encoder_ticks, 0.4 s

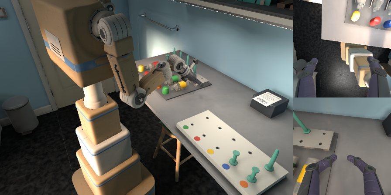R joints 3 2 -5 108 17 -67 83, 489 -303 74, 69 -8 -72, -11 -99 2, 26, tips 0 -22 146, 0 21 147. L joints 104 33 -95 137 -84 10 -76, 272 215 200, 0 0 -100, 0 -100 0, 126, tips 0 75 146, 0 -74 147. Torso joints 651. Base. Camera -325 -910 671, 49 66 -57, 78 -62 -4
2086,2071,1989,3275,2241,1287,2997,26,0,-22,146,0,21,147,3227,2428,970,3605,1097,2157,1178,126,0,75,146,0,-74,147,651,0,0,2048

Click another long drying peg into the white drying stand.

2224,2002,1941,3077,2203,1354,2985,25,0,-22,146,0,21,147,3227,2428,971,3606,1097,2158,1179,126,0,75,146,0,-74,147,651,0,0,2048
